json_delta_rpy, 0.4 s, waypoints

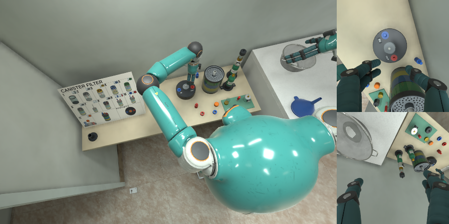R 379 -353 367, 51 28 -81, -48 88 0, 126, tips 0 -75 146, 12 74 147, -12 74 147. L 498 106 153, 0 1 -100, 90 -43 0, 53, tips 0 36 146, 12 -34 147, -12 -34 147. Base. Camera -29 295 988, 38 0 -93, -21 -97 -8

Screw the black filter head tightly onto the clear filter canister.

{"right": {"position": {"x": 0.0, "y": -0.1, "z": 0.1}, "index": {"index_x": 0.0, "index_y": -0.1, "index_z": 0.0}, "middle": {"middle_x": 0.0, "middle_y": -0.1, "middle_z": 0.0}}, "left": {"position": {"x": 1.6, "y": 34.3, "z": -36.8}, "rotation": {"roll": -0.6, "pitch": 0.2, "yaw": 30.0}, "thumb": {"thumb_x": 0.0, "thumb_y": 0.1, "thumb_z": 0.0}, "index": {"index_x": 0.0, "index_y": -0.4, "index_z": 0.0}, "middle": {"middle_x": 0.0, "middle_y": -0.1, "middle_z": -0.1}}, "base": {"forward": 0.1, "left": 0.2, "turn_left": 0.0}}
